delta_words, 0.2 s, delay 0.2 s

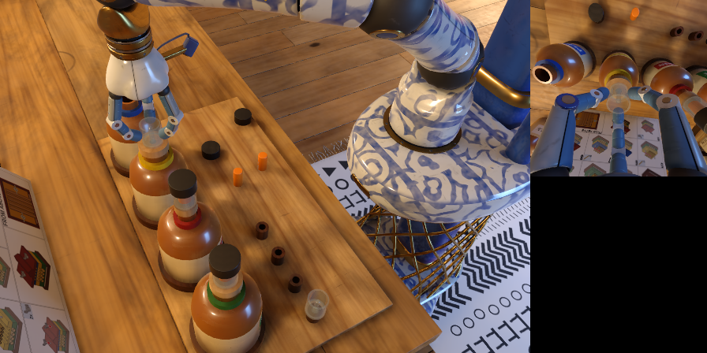R -160 522 536, 2 100 2, 15 2 -99, 31, tips 0 -24 147, 21 12 147, -20 11 147. Base. Camera 744, 4 76 64, 100 -5 0

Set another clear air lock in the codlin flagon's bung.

R right 3 up 18 away 1 open 5t500497500i501501500m497502500
